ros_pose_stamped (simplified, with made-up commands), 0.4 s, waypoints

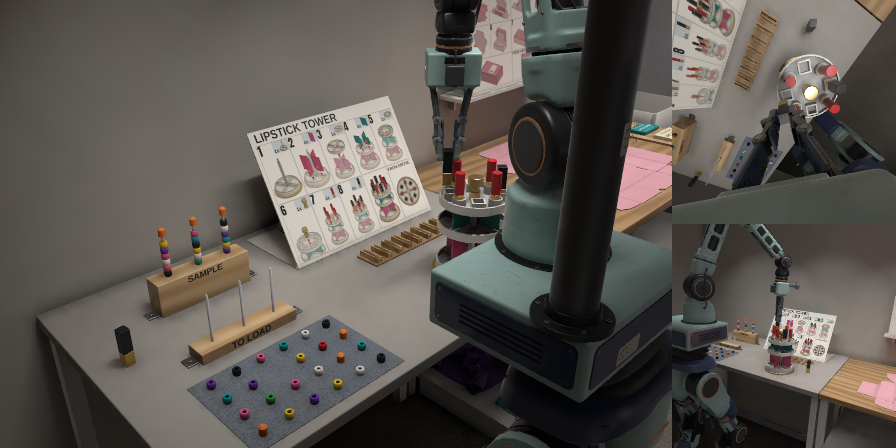R 377 -197 1007, 0 1 -100, -70 -71 -1, 17. Base. Camera -368 711 1408, 69 -58 -43, -65 -76 -3
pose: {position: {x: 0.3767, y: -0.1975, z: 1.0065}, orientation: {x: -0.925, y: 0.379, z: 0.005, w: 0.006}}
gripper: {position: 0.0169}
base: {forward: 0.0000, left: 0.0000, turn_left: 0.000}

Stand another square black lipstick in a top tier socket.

pose: {position: {x: 0.3761, y: -0.2123, z: 0.9941}, orientation: {x: -0.925, y: 0.380, z: 0.002, w: 0.002}}
gripper: {position: 0.0001}
base: {forward: -0.0003, left: -0.0002, turn_left: 0.000}
